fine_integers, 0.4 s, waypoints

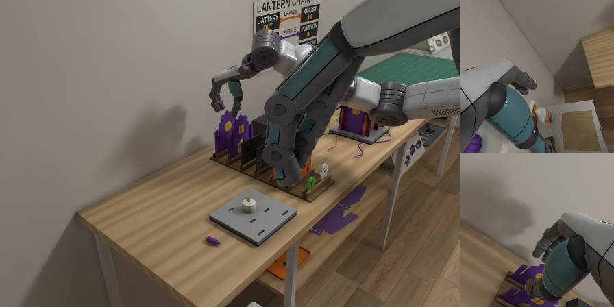R 951 -289 207, 9 -4 -100, 94 -34 10, 43, tips 21 26 153, 30 89 155, 6 90 154. L 503 545 525, 0 0 -100, -100 0 0, 119, tips 21 14 152, 30 -130 154, 6 -130 154. Base. Camera 528 810 667, 31 -83 -47, -94 -34 -2
95098,-28896,20747,25010,17549,777,4254,2111,2638,15324,2971,8905,15453,577,8959,15437,50331,54465,52477,22203,-22216,9,11900,2136,1351,15194,2992,-12959,15360,575,-13010,15448,0,0,0

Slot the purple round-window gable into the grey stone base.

96908,-37873,20981,25021,17491,806,4250,2094,2652,15323,2972,8881,15449,576,8935,15433,50348,54505,52452,22200,-22213,-10,11900,2136,1351,15194,2992,-12958,15361,575,-13009,15449,5,3,-2
